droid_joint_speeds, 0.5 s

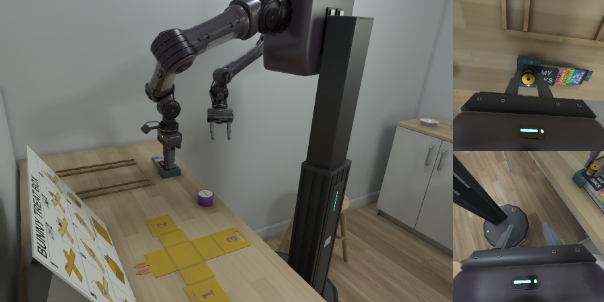R joints 72 7 -117 71 -45 31 -162, 337 85 905, -51 42 -75, 63 78 1, 59. L joints 13 71 -49 103 -58 -26 0, 326 367 867, 1 0 -100, 97 -26 1, 34. Torso joints 895. Base. Camera -582 1044 1379, 63 -68 -38, -72 -69 5

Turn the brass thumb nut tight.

[0.00, 0.00, 0.00, 0.00, 0.00, 0.00, 0.00, 0.47, -0.21, -0.06, 0.27, 0.00, -0.05, -0.06, 2.00, 0.70, 0.000, 0.000, 0.000, 0.000]
